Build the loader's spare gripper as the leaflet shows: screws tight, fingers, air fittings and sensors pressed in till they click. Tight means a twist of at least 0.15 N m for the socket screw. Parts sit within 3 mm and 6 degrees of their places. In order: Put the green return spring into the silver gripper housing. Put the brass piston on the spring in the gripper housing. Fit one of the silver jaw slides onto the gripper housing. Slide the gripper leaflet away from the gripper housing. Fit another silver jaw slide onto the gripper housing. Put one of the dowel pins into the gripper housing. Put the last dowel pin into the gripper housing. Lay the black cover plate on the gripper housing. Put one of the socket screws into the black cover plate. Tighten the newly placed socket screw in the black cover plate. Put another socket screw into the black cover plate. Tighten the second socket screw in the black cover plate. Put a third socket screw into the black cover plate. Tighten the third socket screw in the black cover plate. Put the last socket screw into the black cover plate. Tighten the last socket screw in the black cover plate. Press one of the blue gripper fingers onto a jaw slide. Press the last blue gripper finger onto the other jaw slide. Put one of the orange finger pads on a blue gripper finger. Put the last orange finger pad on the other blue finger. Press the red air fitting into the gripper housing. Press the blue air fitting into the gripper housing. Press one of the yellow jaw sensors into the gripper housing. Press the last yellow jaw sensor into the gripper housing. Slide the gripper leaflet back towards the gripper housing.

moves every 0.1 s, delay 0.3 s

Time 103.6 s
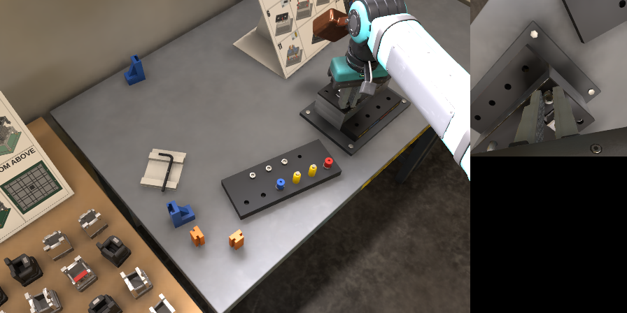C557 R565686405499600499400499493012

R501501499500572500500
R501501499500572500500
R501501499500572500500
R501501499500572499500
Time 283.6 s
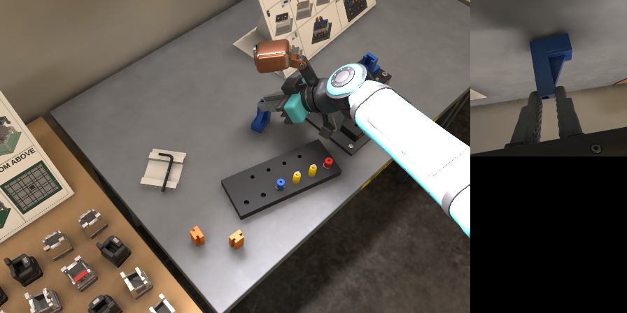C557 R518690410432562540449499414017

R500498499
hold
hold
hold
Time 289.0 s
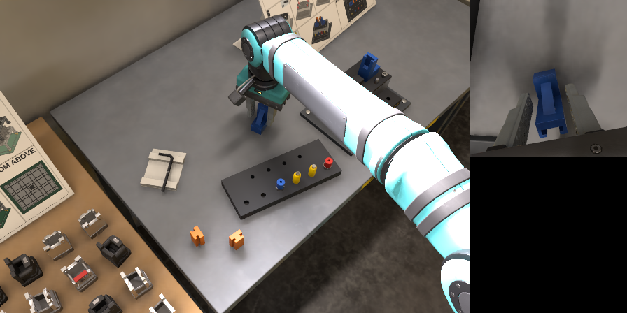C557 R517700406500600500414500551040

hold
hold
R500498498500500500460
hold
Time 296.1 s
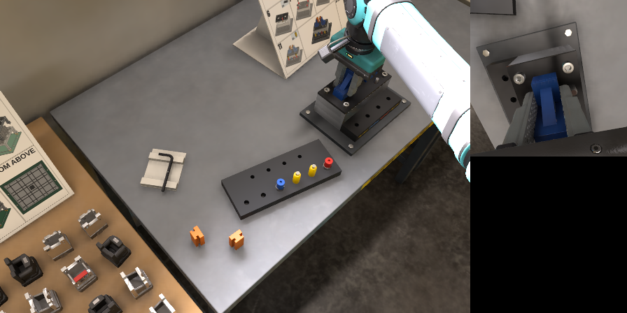C557 R565684415500600500434500575028

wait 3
R501492499
R501480499
R501467499501500500500
R501458499
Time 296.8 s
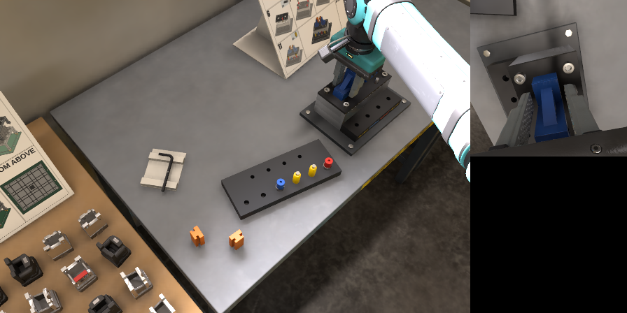C557 R565683415500600500434500575038

R499459497
R497467495
R490477485
R481485472
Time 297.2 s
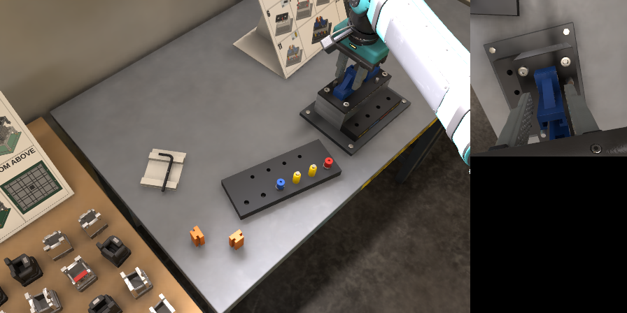C557 R565674415500600500434500575038

R471489459500501500500
R464492449
R459494444500502500500
R458496442
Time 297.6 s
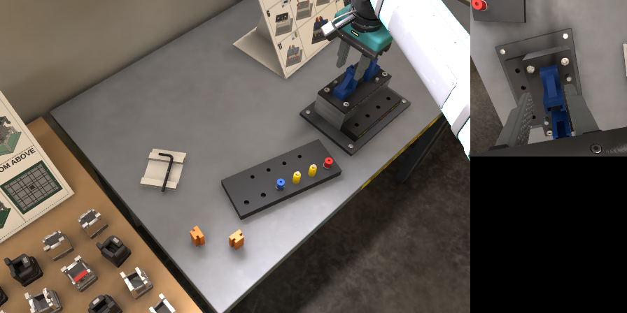C557 R561666410500600500434500575038

R458497441
R458497441500501501500
R458498441
R458498441499501501500
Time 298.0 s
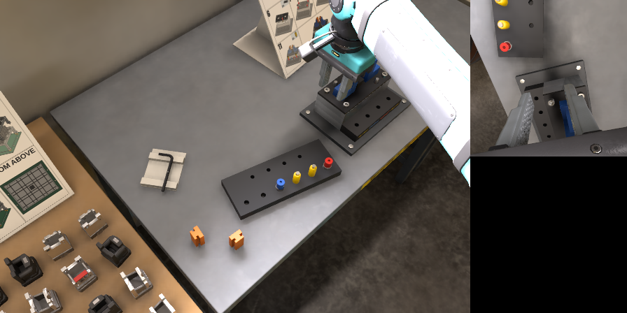C557 R550665395500600501435500576038

R458499441499501501500
R458500441499502500500
R457503441
R458506441
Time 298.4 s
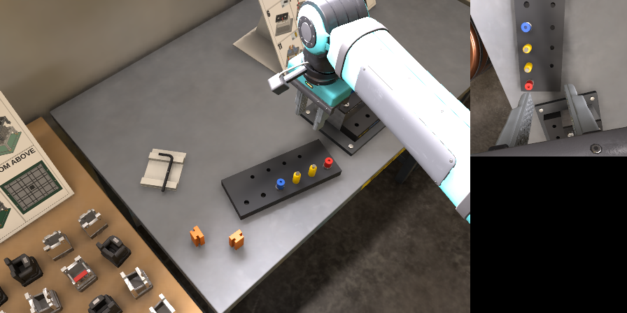C557 R536664376500600501436499577038

R458511442500501501500
R459515443
R461523446500501501500
R464531450499501501500
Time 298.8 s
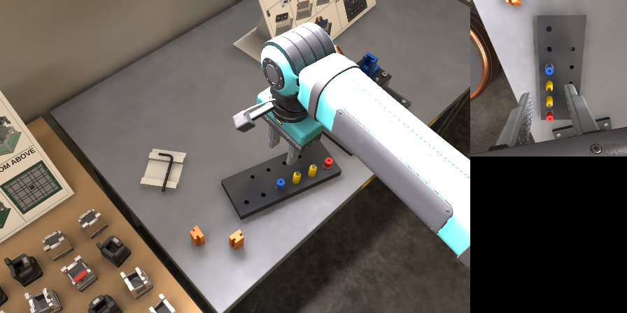C557 R520666355501600500438500578038

R470539458
R478545468
R486543480
R493536489500501500500
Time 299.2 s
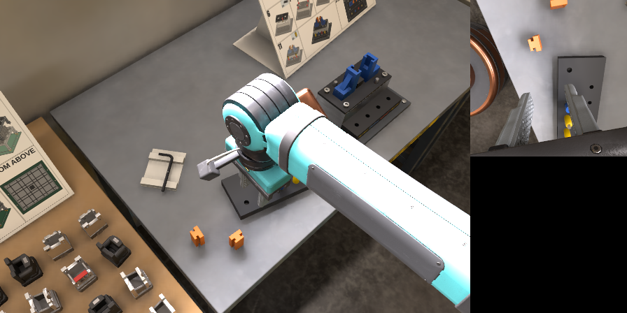C557 R508674337500600501439500579038

R497523495
R499512498
hold
hold
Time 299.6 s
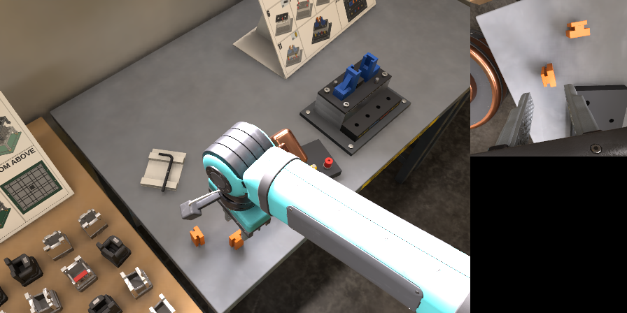C557 R503686331500600500439500579038

hold
hold
R501504500500499500494
R501511501
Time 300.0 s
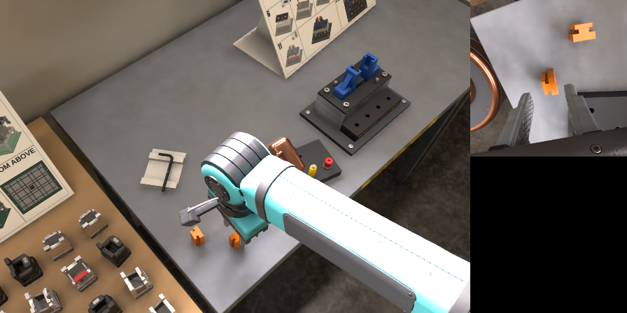C557 R503690330500600500439500580038

R501518501
R501520501
R501518500
R501514499
hold
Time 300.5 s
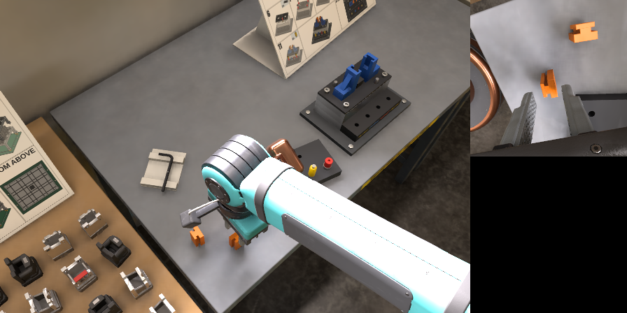C557 R503694331500600500439500579032

R501503499
hold
hold
hold
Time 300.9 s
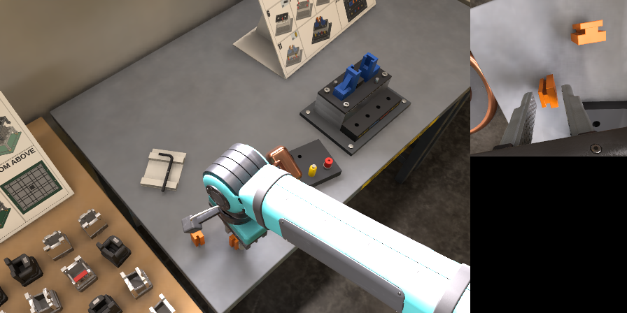C557 R503698331500600500439500579032

hold
R500499499500500500468
hold
hold
hold
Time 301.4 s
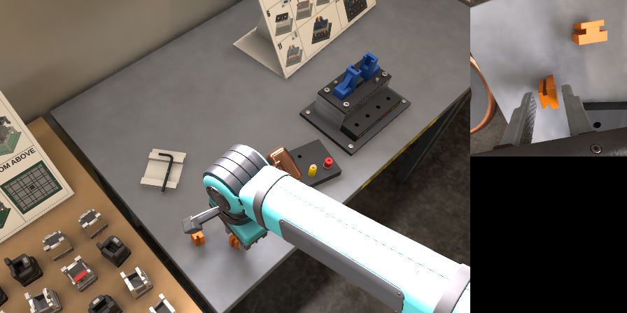C557 R503699331500600500439500579020

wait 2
R501493500
R501482500
R502465501500499501500
R504448503500498501500
R509437510500495500500
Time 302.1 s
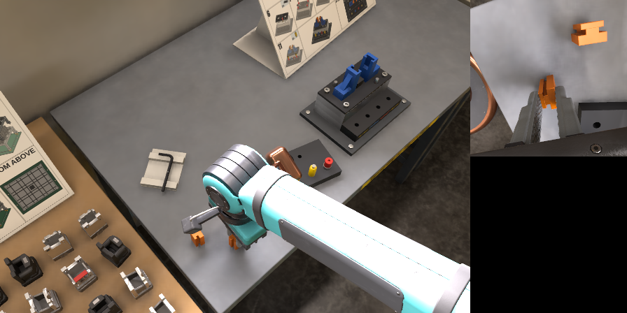C557 R503697331500600500439500579018

R515433518500491500500
R522437527500486500500
R529444536500482500500
R535453543500479500500
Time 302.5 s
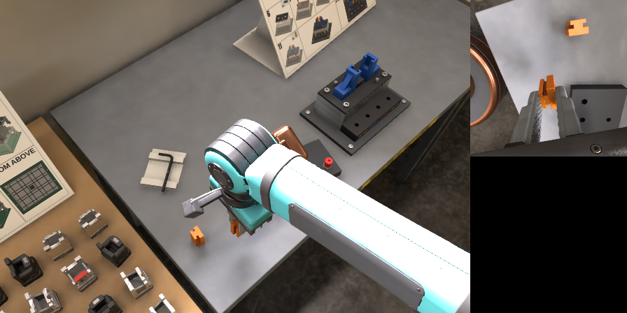C557 R504682333500600500436499577018

R539462549500476499500
R543470553500474499500
R545477555501472499500
R546484557501472500500
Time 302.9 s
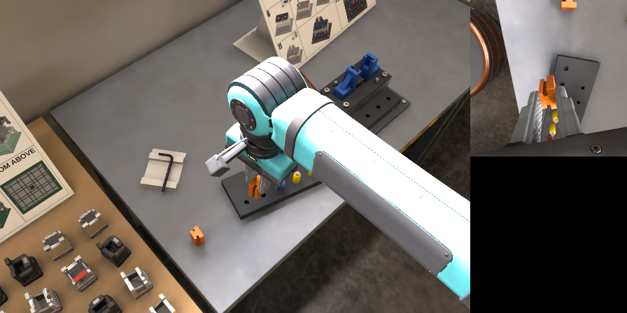C557 R513664345499600500422500563018

R546489557501471500500
R547493558501471500500
R547497559501471500500
R547498558501471500500
